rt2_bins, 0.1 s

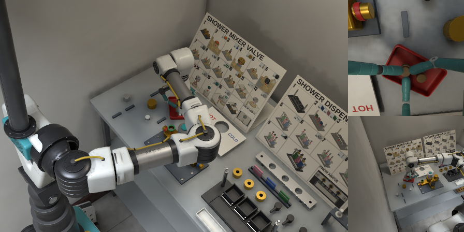R 602 -43 8, -1 -1 -100, 62 78 -1, 12, tips 0 -12 167, 11 7 167, -11 6 167. Camera -201 -833 1417, 43 44 -79, 75 -66 4

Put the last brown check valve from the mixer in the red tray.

0 128 128 128 128 128 128 255 128 127 129 129 129 129 126 129 129
